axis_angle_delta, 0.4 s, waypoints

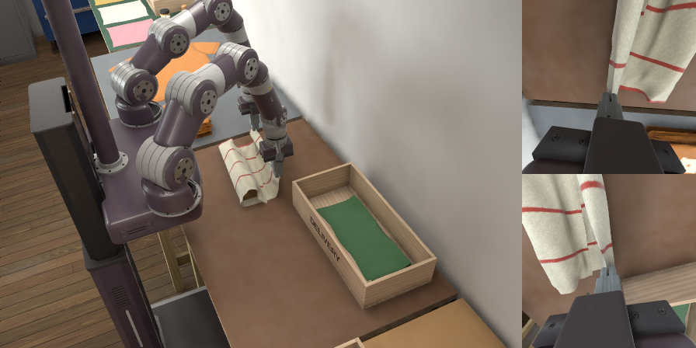R 417 38 885, 1 1 -100, 100 -8 1, 2. L 443 307 882, 1 0 -100, -100 9 -1, 2. Base. Camera -11 -1060 1923, 24 71 -66, 93 -37 -6

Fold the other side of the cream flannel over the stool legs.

right position: -6.3 0.4 3.0; rotation: -0.29 0.21 0.93 1.7; gripper: 0.0
left position: -6.3 0.4 3.0; rotation: 0.03 0.19 0.98 2.0; gripper: 0.0
base: 0.1 0.0 0.0
